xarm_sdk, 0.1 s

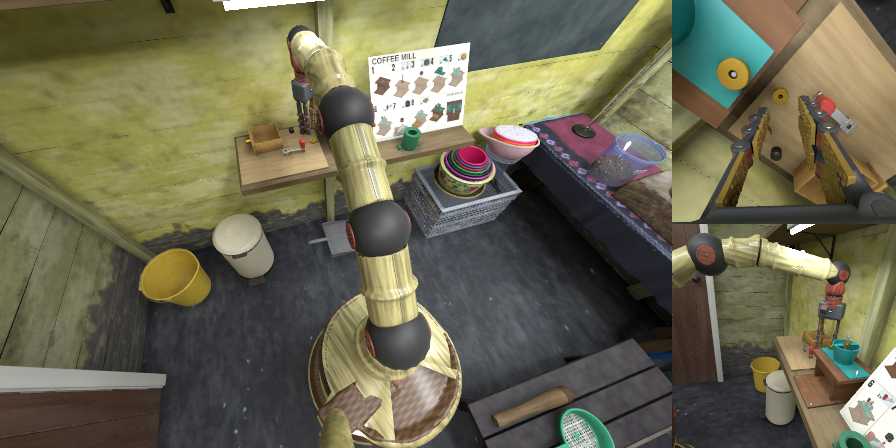R 786 -237 874, 1 0 -100, -46 89 0, 36. Base. Camera 37 149 1484, 44 -30 -84, -56 -83 0
arm.set_servo_cartesian([786.2, -236.8, 874.3, -180.0, 0.6, -152.8])
arm.set_gripper_position(235)
base.move(0.0, 0.0, 0.0)

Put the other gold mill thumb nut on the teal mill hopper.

arm.set_servo_cartesian([782.4, -245.3, 846.4, -179.9, 0.4, -148.4])
arm.set_gripper_position(239)
base.move(-0.1, 0.0, 0.0)
